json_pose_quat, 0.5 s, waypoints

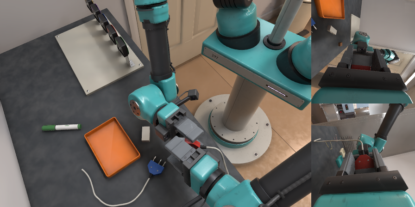R 618 55 191, 9 98 19, -9 -18 98, 47. L 669 36 192, -8 -98 -18, -9 -17 98, 50. Camera 810 152 720, -34 -39 -86, -67 74 -7
{"right": {"position": [0.618, 0.055, 0.191], "rotation": [0.063, 0.007, 0.636, 0.769], "gripper": 0.047}, "left": {"position": [0.669, 0.036, 0.192], "rotation": [0.642, 0.764, -0.060, -0.002], "gripper": 0.050}}

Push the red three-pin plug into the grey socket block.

{"right": {"position": [0.616, 0.058, 0.191], "rotation": [0.068, 0.016, 0.635, 0.770], "gripper": 0.037}, "left": {"position": [0.665, 0.042, 0.193], "rotation": [0.643, 0.763, -0.067, -0.010], "gripper": 0.040}}
